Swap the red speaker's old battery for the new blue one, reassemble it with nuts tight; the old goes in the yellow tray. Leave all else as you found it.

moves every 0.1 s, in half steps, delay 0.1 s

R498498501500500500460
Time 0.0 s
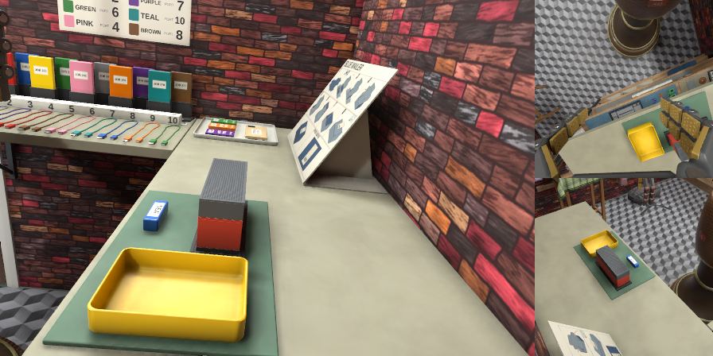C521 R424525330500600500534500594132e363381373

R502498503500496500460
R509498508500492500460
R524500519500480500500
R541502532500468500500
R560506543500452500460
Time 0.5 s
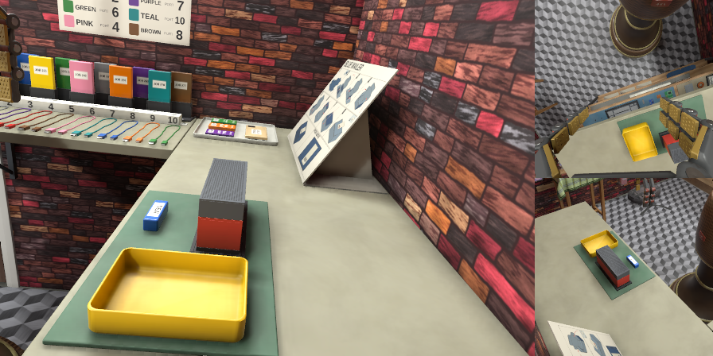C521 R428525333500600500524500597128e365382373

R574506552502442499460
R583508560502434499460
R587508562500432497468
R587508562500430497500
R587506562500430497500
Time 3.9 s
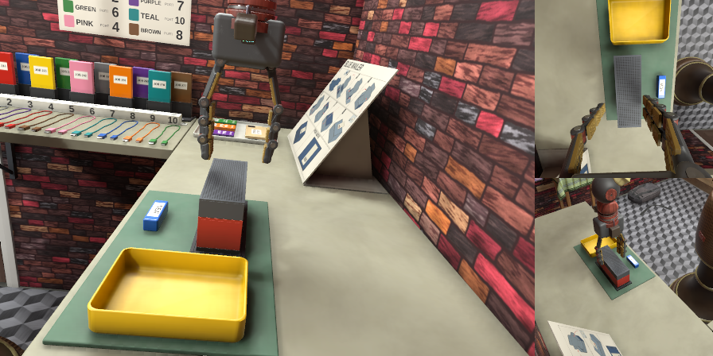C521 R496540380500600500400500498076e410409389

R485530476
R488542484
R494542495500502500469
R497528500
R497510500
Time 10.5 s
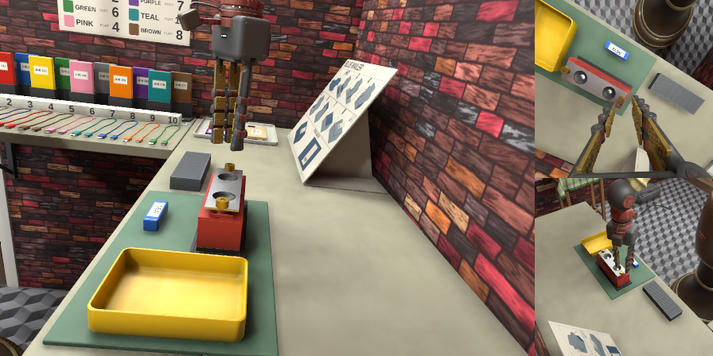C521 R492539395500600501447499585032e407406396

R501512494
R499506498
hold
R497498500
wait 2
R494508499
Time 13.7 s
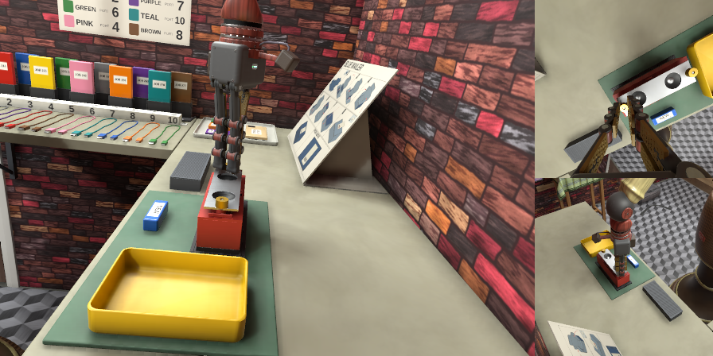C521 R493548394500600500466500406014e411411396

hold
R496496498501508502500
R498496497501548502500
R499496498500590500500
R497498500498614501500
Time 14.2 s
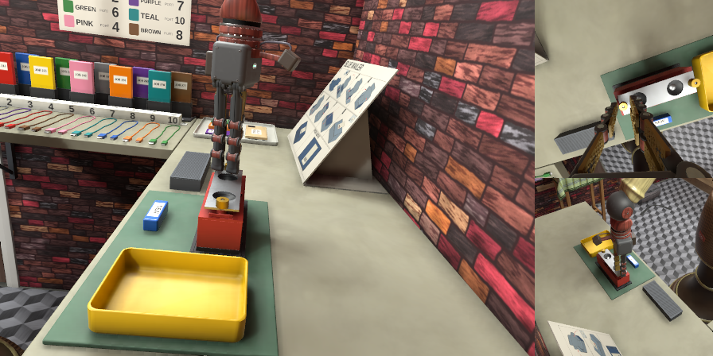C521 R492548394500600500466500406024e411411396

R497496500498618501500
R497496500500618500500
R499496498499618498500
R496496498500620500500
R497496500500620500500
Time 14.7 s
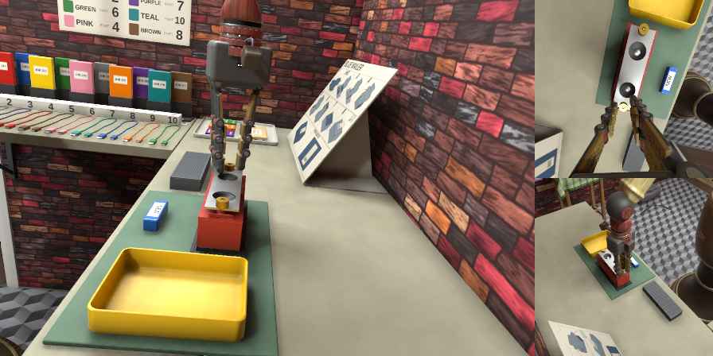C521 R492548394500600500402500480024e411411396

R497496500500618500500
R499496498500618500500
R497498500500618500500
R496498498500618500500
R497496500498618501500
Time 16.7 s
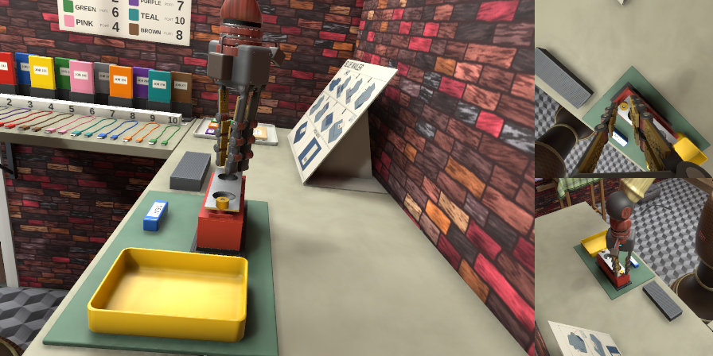C521 R492548394500600500566501425024e411412396

R497498500499572498500
R496496498500530500500
R497496500
hold
hold
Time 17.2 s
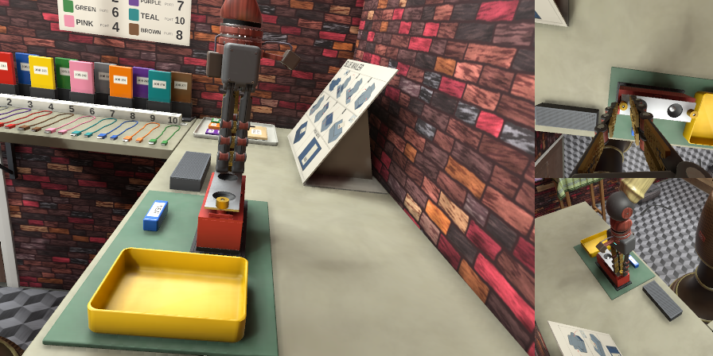C521 R492548394500600500519500402022e411411396

hold
hold
R498496497499452498500
R498496497500406500500
R498496497502382499500
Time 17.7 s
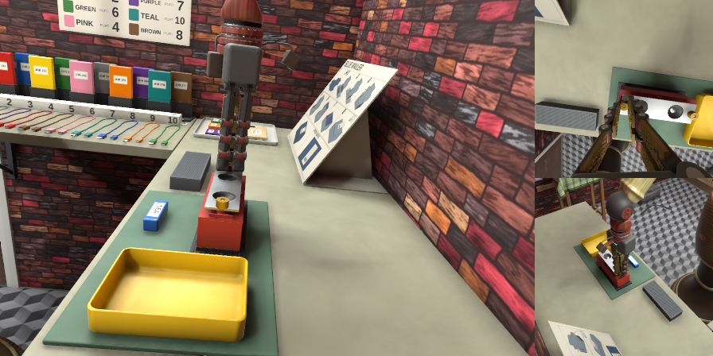C521 R492548394500600500529500404014e411412396

R498496497502382499500
R499496498502380499500
R497496500500380500500
R497496500500380500500
R497496500500382500500
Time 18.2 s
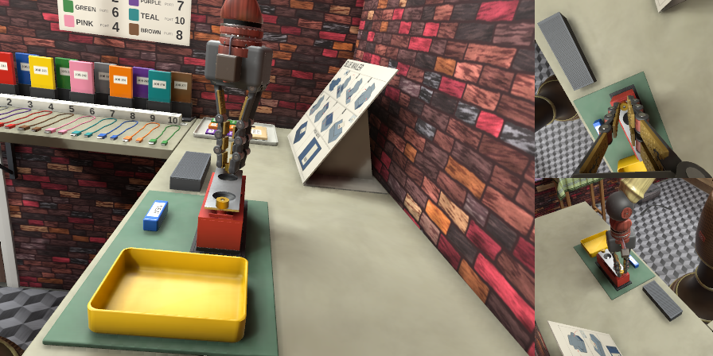C521 R492548394500600500597500477014e411412396

R497496500500382500500
R497496500502382499500
R496496501502380499500
R496496501500380500500
R496496501500382500500
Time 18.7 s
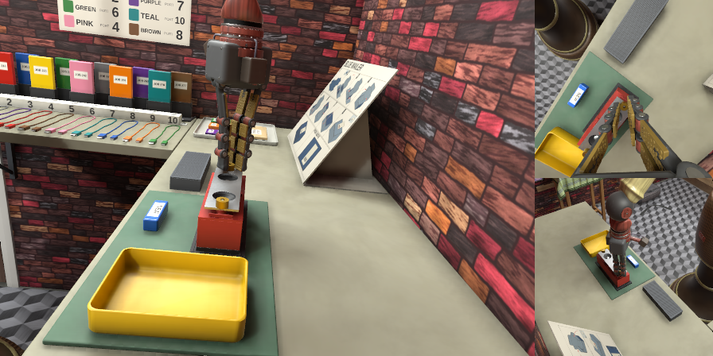C521 R492548394500600500569500573014e411412396

R497496500501382502500
R494496499501382502500
R494496499501382502500
R494496499500382500500
R496496498500380500500
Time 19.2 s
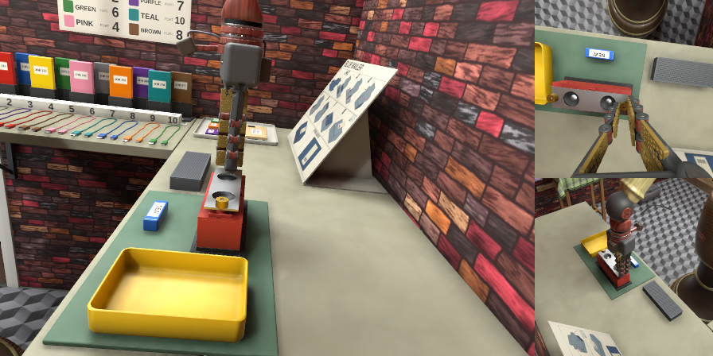C521 R493548394500600500472500596014e411412396

R496496498501380502500
R496496498501382502500
R495496496501382502500
R495496496500382500500
R495496496500380500500
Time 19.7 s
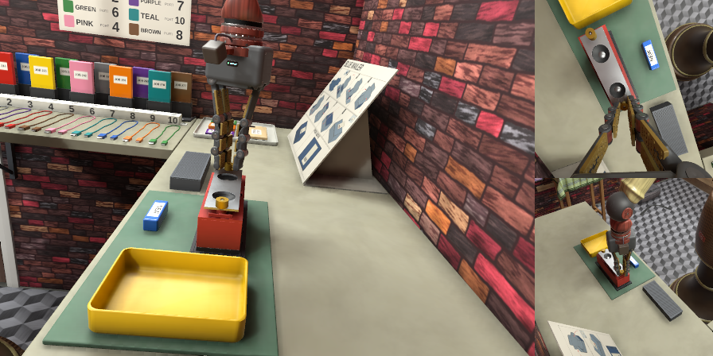C521 R493548394500600500403500523014e411412396

R495496496500380500500
R496496495500382500500
R496496495500382500500
R498496497500382500500
R498496497500388500510
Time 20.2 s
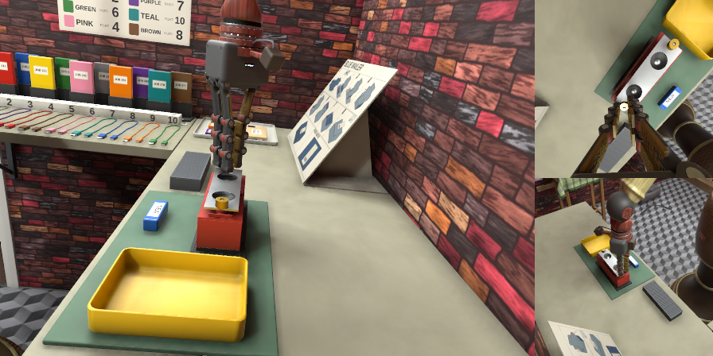C521 R492548394500600500431500427014e411412396

R498496497502428499500
R498496497502470499500
hold
R498496497500508500500
R497496500500548500500
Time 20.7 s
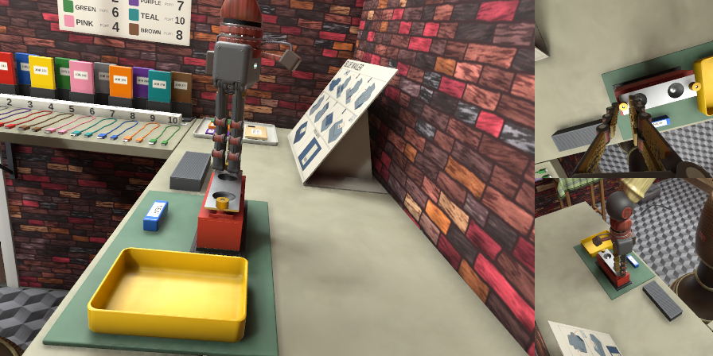C521 R492548394500600500478500402024e411412396

R497496500500590500500
R497496500499614498500
R497496500499618498500
R497496500500618500500
R497496500500620500500
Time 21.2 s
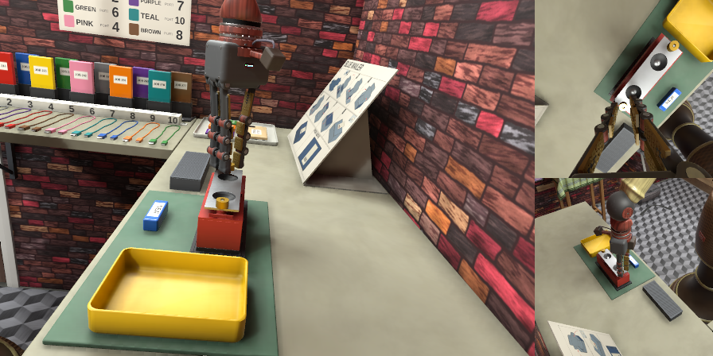C521 R492548394501600500419500442024e411411396

R499496498500620500500
R499496498500618500500
R496496498500618500500
R496498498500618500500
R497496500500620500500
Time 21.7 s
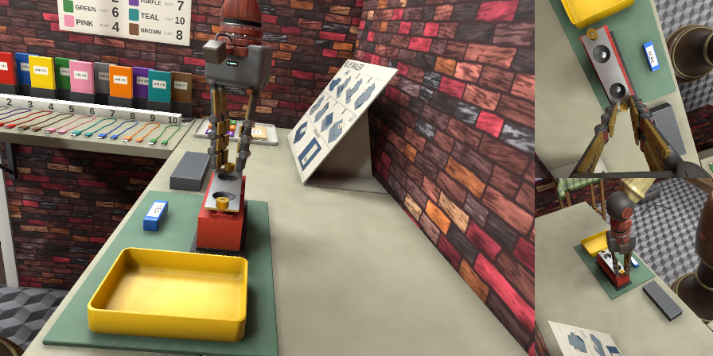C521 R492548394500600500409500541024e411412396

R497496500500620500500
R497496500500618500500
R497498500500618500500
R499496498500618500500
R496496498500618500500
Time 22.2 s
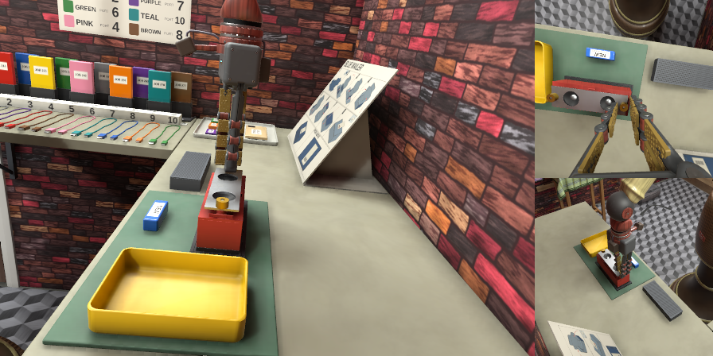C521 R492548394500600500490500600024e411412396

R496496498500618500500
R496496498500618500500
R497496500500620500500
R497496500500620500500
R497496500500618500500
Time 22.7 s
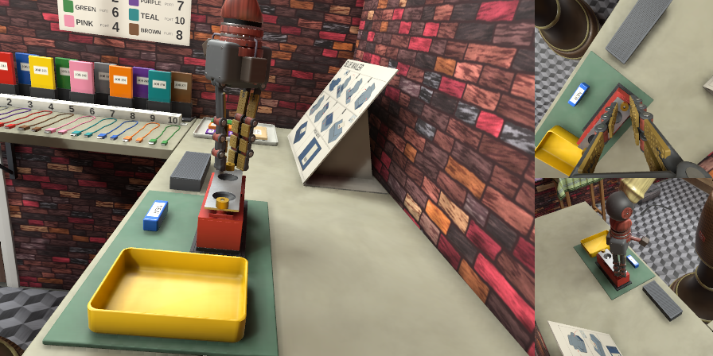C521 R492548394500600500581500558024e411412396

R497496500500618500500
R497496500500618500500
R497496500500618500500
R499496498499618498500
R498496497499620498482
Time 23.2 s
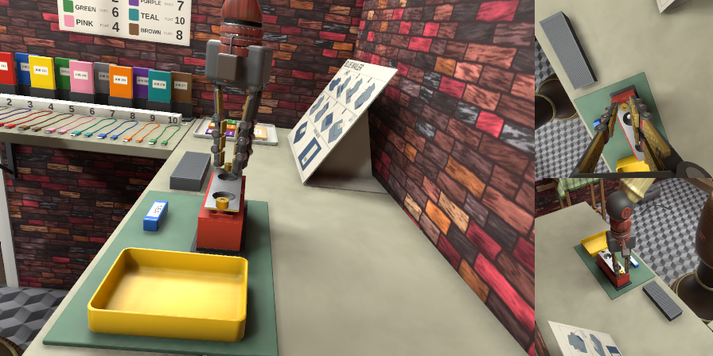C521 R492548394500600500591501459024e411412396

R497496500500620500500
R497496500500610500500
R497498500500572500500
hold
hold
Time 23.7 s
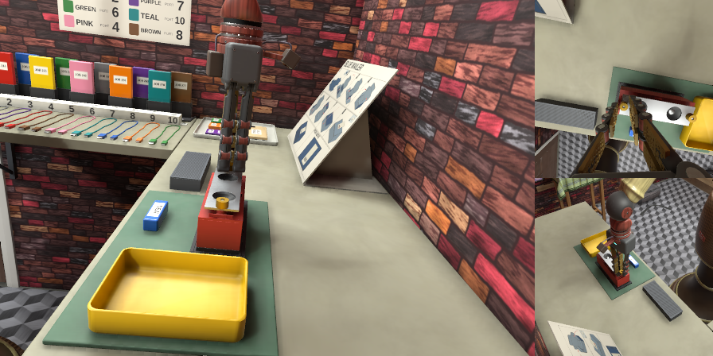C521 R492548394500600500522500402019e411412396

hold
hold
hold
R498496497500454500500
R499496498500408500500
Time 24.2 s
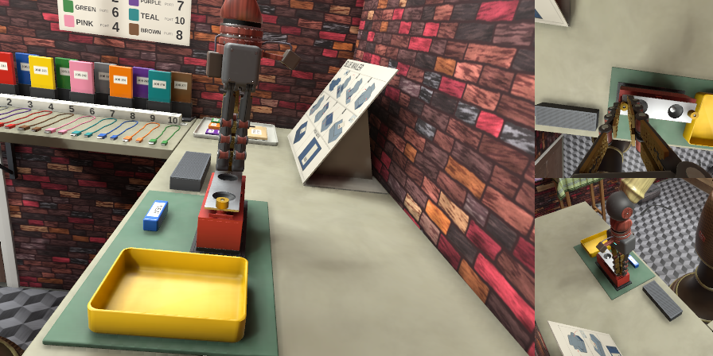C521 R492548394500600500520500402014e411412396

R499496498500384500500
R497496500502380499500
R497496500502380499500
R497496500502382499500
R497496500500382500500
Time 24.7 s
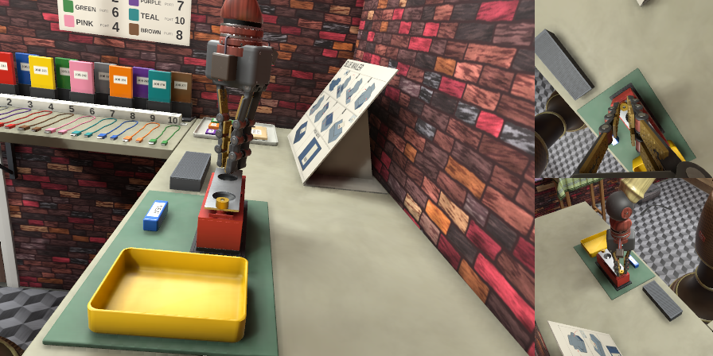C521 R492548394500600500591500457014e411412396

R497496500500382500500
R497496500500380500500
R497496500502380499500
R497496500502382499500
R497496500502382499500
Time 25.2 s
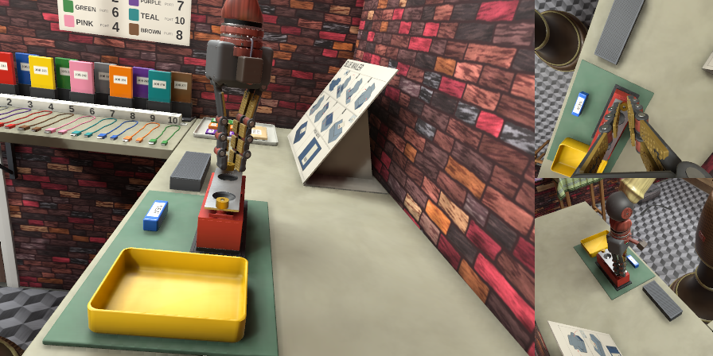C521 R492548394500600500582500557014e411412396

R497496500500382500500
R497496500501382502500
R496496501501382502500
R494496499500380500500
R494496499500380500500
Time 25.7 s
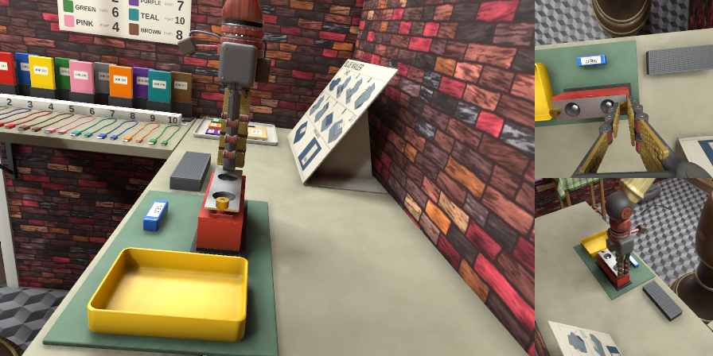C521 R493548394500600500492500600014e411412396

R494496499501382502500
R496496498501382502500
R496496498501382502500
R496496498500382500500
R494496499500380500500
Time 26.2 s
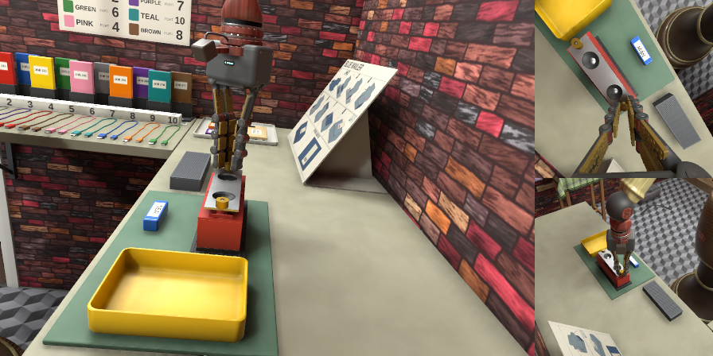C521 R493548394500600500410500543014e411412396

R496496498500380500500
R496496498501382502500
R496496498501382502500
R496496498500382500500
R496496498500380500500
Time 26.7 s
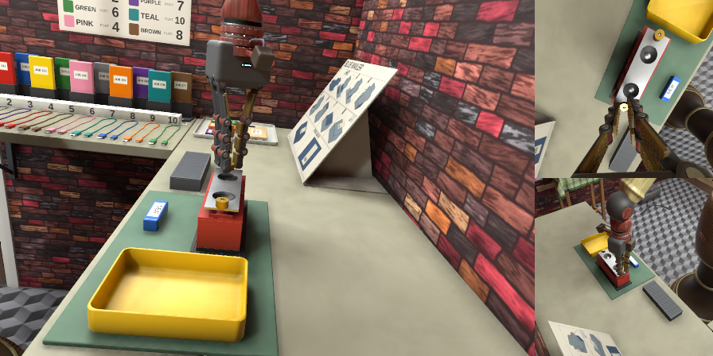C521 R492548394500600500418500443013e410412396

R496496498500388500511
R496496498500428500500
R496496498500470500500
hold
R498496497501508502500
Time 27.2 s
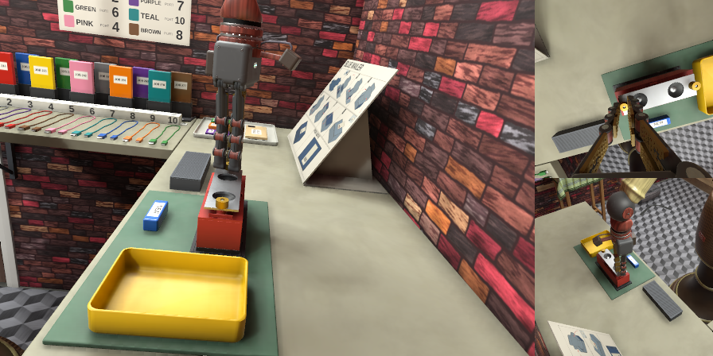C521 R492548394500600499478499402014e410412396

R499496498502548499500
R499496498500590500500
R497496500500614500500
R497496500500618500500
R497496500500620500500
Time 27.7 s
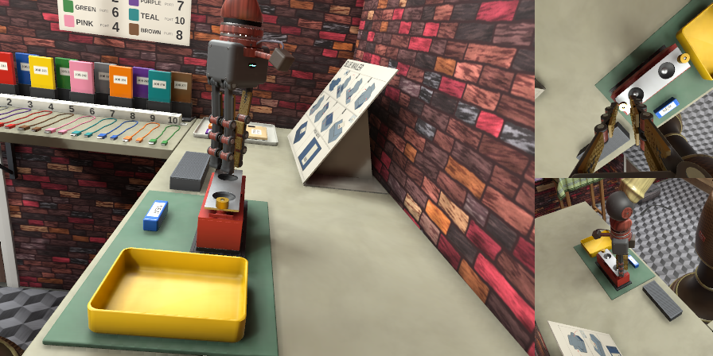C521 R492548394500600500433500426025e411412396

R497496500500620500500
R499496498500618500500
R496496498498618501500
R496496498498618501500
R497496500500618500500
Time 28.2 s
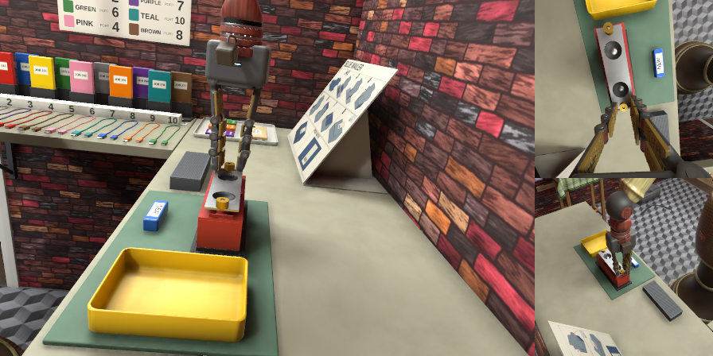C521 R492548394500600500402500521025e411412396

R499496498499620498500
R499496498500620500500
R497496500500618500500
R497496500500618500500
R497496500500618500500
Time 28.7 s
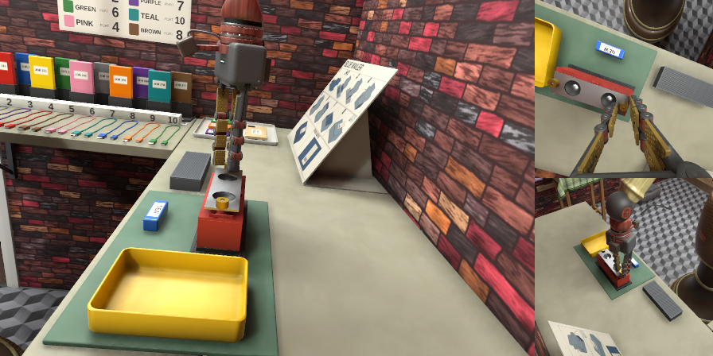C521 R492548394500600500470500595025e411412396

R497496500500618500500
R496496498500618500500
R496496498500618500500
R497496500500620500500
R499496498500620500500
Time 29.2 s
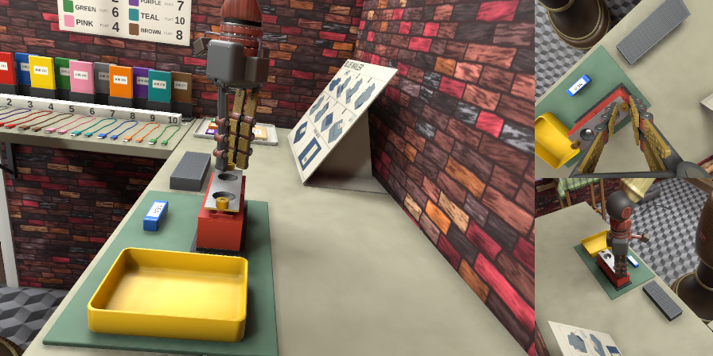C521 R492548394500600500567500574025e410412396

R499496498500618500500
R497496500500618500500
R497496500500618500500
R497496500500618500500
R496496498500618500500
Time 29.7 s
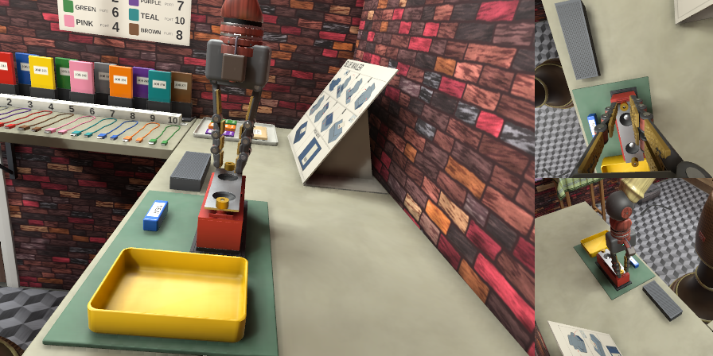C521 R492548394500600500598500479025e410412396

R496496498500620500482
R497496500500620500500
R497498500498610501500
R497498500498572501500
Re516498501
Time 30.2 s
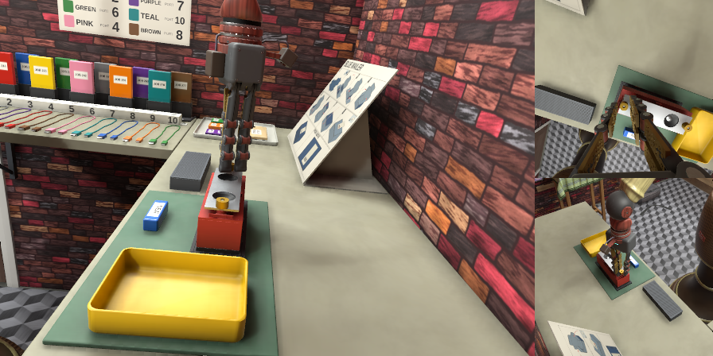C521 R492548394500600500532500405025e410412396

hold
hold
hold
hold
R499494498500454497500
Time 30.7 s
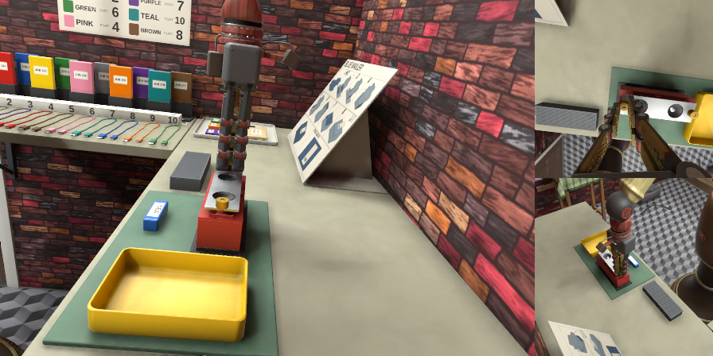C521 R492548394500600500520500402015e411411396

R499494498502408499500
R499494498502384499500
R497494500500382500500
R497494500500380500500
R497494500502380499500
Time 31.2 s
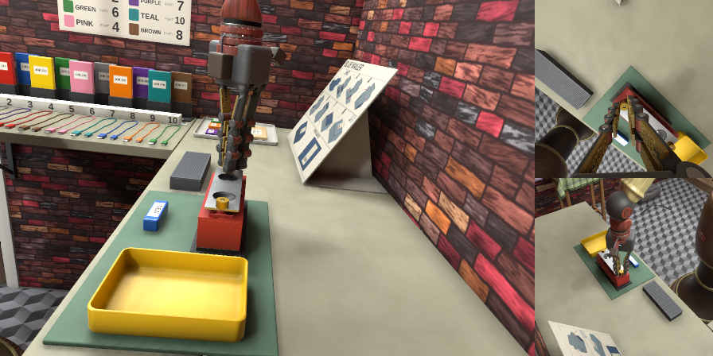C521 R492548394500600500579500439014e411411396

R497494500502382499500
R497494500500382500500
R497494500500382500500
R497494500501382502500
R497494500501382502500
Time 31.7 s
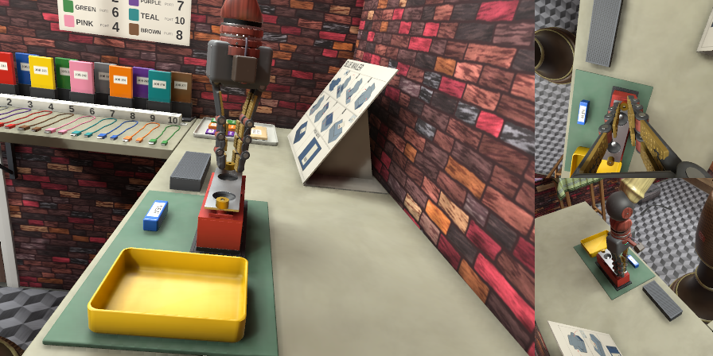C521 R492548394500600500592500538014e411411396

R496494501501380502500
R494494499500380500500
R494494499500382500500
R496494498501382502500
R497496500501382502500
